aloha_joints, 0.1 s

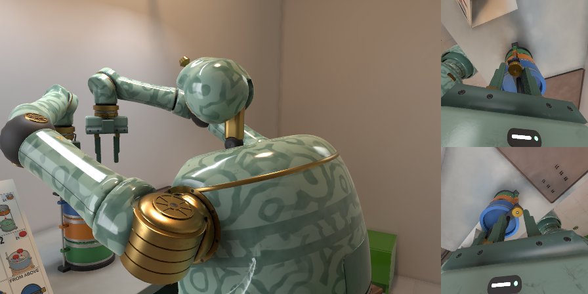R joints 134 15 -100 61 -109 128 38, 594 -110 274, 0 0 -100, -61 -79 0, 36. L joints 127 6 -95 58 -113 124 65, 597 40 225, 0 1 -100, 83 -56 0, 36. Torso joints 203. Base. Camera -214 641 462, 50 -86 -14, -86 -50 1
[2.216, 0.103, -1.666, 1.004, -1.968, 2.159, 1.139, 0.33, 2.346, 0.258, -1.746, 1.060, -1.911, 2.230, 0.667, 0.33, 0.203, 0.000, 0.000, 0.000]

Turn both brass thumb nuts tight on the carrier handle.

[2.209, 0.109, -1.659, 0.996, -1.984, 2.170, 1.295, 0.30, 2.318, 0.295, -1.714, 1.157, -1.917, 2.196, 0.786, 0.30, 0.203, 0.000, 0.000, 0.000]
